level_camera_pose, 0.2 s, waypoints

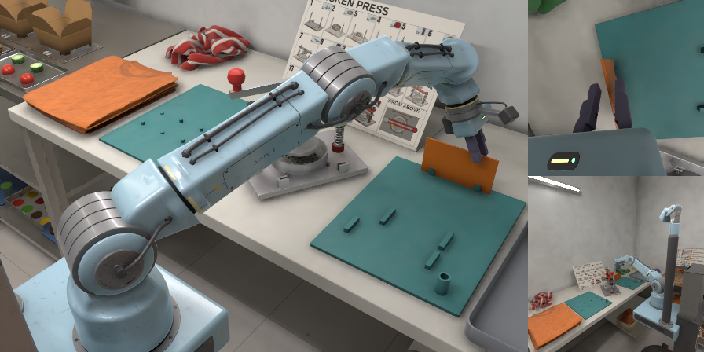R 415 635 928, 36 89 -27, -60 0 -80, 22. Base. Camera 1580, -1 59 81, 100 2 0
R604659482536589473440500420022 B500500500

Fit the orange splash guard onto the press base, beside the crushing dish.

R604661483537589473440500420022
